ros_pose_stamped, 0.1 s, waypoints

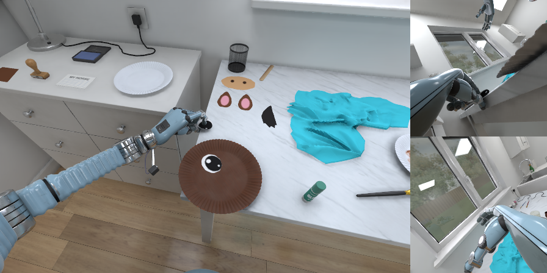R 567 -210 429, 78 55 -30, 59 -81 3, 108, tips 16 23 126, 25 155 127, 7 155 127, -11 156 122, -28 156 103. L 583 123 4, 49 -50 -71, -50 50 -71, 0, tips 18 -73 127, 17 -104 128, 7 -69 82, -10 -63 72, -20 -61 63. Camera 157 16 478, 62 13 -77, 21 -98 0
right_pose: {position: {x: 0.5668, y: -0.2096, z: 0.4293}, orientation: {x: -0.765, y: -0.258, z: -0.565, w: 0.171}}
right_gripper: {position: 0.1080}
right_thumb: {thumb_x: 0.0161, thumb_y: 0.0228, thumb_z: 0.1263}
right_index: {index_x: 0.0249, index_y: 0.1553, index_z: 0.1273}
right_middle: {middle_x: 0.0065, middle_y: 0.1551, middle_z: 0.1273}
right_ring: {ring_x: -0.0114, ring_y: 0.1558, ring_z: 0.1225}
right_little: {little_x: -0.0280, little_y: 0.1559, little_z: 0.1030}
left_pose: {position: {x: 0.5825, y: 0.1235, z: 0.0040}, orientation: {x: -0.351, y: 0.855, z: -0.354, w: 0.144}}
left_gripper: {position: 0.0000}
left_thumb: {thumb_x: 0.0175, thumb_y: -0.0727, thumb_z: 0.1267}
left_index: {index_x: 0.0172, index_y: -0.1036, index_z: 0.1276}
left_middle: {middle_x: 0.0067, middle_y: -0.0688, middle_z: 0.0819}
left_ring: {ring_x: -0.0096, ring_y: -0.0631, ring_z: 0.0721}
left_little: {little_x: -0.0203, little_y: -0.0606, little_z: 0.0628}

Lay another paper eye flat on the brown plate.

right_pose: {position: {x: 0.5663, y: -0.2096, z: 0.4290}, orientation: {x: -0.765, y: -0.258, z: -0.565, w: 0.172}}
left_pose: {position: {x: 0.5829, y: 0.1234, z: 0.0060}, orientation: {x: -0.350, y: 0.856, z: -0.352, w: 0.146}}
left_gripper: {position: 0.0006}
left_thumb: {thumb_x: 0.0165, thumb_y: -0.0693, thumb_z: 0.1278}
left_index: {index_x: 0.0171, index_y: -0.0987, index_z: 0.1276}
left_middle: {middle_x: 0.0068, middle_y: -0.0688, middle_z: 0.0816}
left_ring: {ring_x: -0.0097, ring_y: -0.0631, ring_z: 0.0717}
left_little: {little_x: -0.0197, little_y: -0.0608, little_z: 0.0632}
